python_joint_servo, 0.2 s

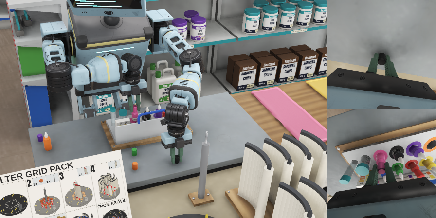R joints 123 10 -91 117 -98 91 -74, 387 22 94, 21 0 -98, 0 100 0, 20. L joints 120 8 -107 49 98 -74 40, 677 106 17, 10 0 -99, 0 100 0, 19. Torso joints 376. Base. Camera 1914 -425 1142, -78 30 -55, 34 94 2
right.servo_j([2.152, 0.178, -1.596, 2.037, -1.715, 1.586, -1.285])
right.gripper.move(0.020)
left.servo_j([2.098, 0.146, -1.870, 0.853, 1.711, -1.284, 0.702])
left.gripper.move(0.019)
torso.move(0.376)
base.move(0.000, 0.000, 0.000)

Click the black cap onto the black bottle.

right.servo_j([2.139, 0.174, -1.610, 2.032, -1.733, 1.577, -1.284])
right.gripper.move(0.031)
left.servo_j([2.096, 0.145, -1.870, 0.851, 1.710, -1.283, 0.701])
left.gripper.move(0.013)
